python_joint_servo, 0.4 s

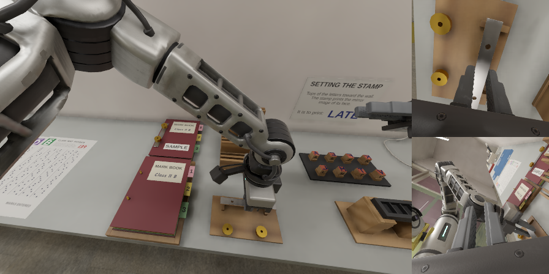R joints 113 84 -120 95 3 78 133, 389 -277 273, 3 100 0, 64 -2 -77, 13. L joints 115 -10 -120 99 -67 54 3, 313 -89 42, 0 -1 -100, 100 -4 0, 17. Torso joints 368. Base. Head 4 42. Camera 124 6 427, 74 5 -67, 7 -100 0
right.servo_j([1.965, 1.469, -2.089, 1.664, 0.055, 1.356, 2.313])
right.gripper.move(0.013)
left.servo_j([1.999, -0.180, -2.100, 1.733, -1.166, 0.942, 0.051])
left.gripper.move(0.017)
torso.move(0.368)
base.move(0.000, 0.000, 0.000)
head.move(0.070, 0.732)

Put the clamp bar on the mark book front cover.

right.servo_j([1.965, 1.469, -2.089, 1.665, 0.055, 1.355, 2.314])
left.servo_j([2.058, 0.052, -2.025, 1.906, -1.190, 1.046, -0.333])
left.gripper.move(0.001)
head.move(0.069, 0.731)
